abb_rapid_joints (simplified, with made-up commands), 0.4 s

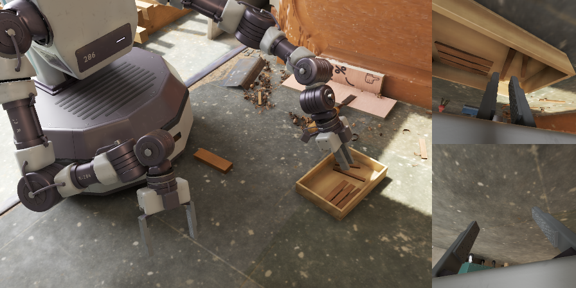R joints 20 22 -36 111 2 -110 46, 505 -215 103, 34 -34 -88, 31 92 -24, 104. L joints 57 29 -65 50 -43 -29 88, 712 288 37, 50 2 -87, -4 100 0, 19. Torso joints 16. Camera 980 -510 862, -52 54 -66, 77 63 -10
T_ROB_R: MoveAbsJ [20.5,21.5,-36.0,111.2,1.9,-109.7,46.0], v10, fine, tool0;
T_ROB_R: g_MoveTo 104.0;
T_ROB_L: MoveAbsJ [57.4,29.2,-64.7,50.3,-42.9,-29.2,88.2], v10, fine, tool0;
T_ROB_L: g_MoveTo 19.2;
Set_torso [15.9];

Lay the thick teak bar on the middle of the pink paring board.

T_ROB_R: MoveAbsJ [20.5,21.5,-36.0,111.3,1.9,-109.8,45.9], v10, fine, tool0;
T_ROB_L: MoveAbsJ [60.5,31.9,-60.8,67.1,-72.0,-35.3,110.8], v300, fine, tool0;
T_ROB_L: g_MoveTo 59.1;
